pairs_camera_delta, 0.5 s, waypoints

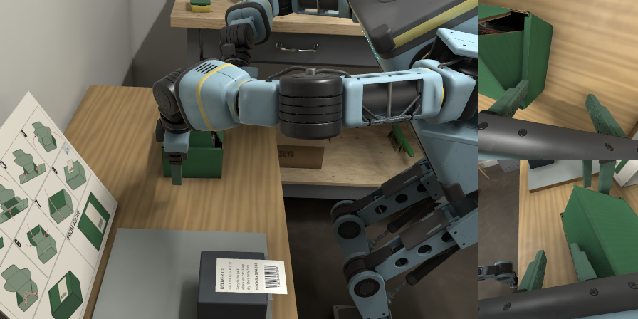R -18 -107 1316, -6 96 -28, -100 -7 -2, 39. L -132 6 1196, -6 66 75, -2 75 -66, 91. Base. Camera 1450, 5 -84 -54

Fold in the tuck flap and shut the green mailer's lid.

R: position x=+0 y=+5 z=+1 rotation rx=-0.5 ry=+0.6 rz=-1.5 grip=+14 | L: position x=+1 y=+13 z=+6 rotation rx=-2.6 ry=+0.4 rz=-0.5 grip=-1 | base forward=+0 left=+0 turn_left=+0.0
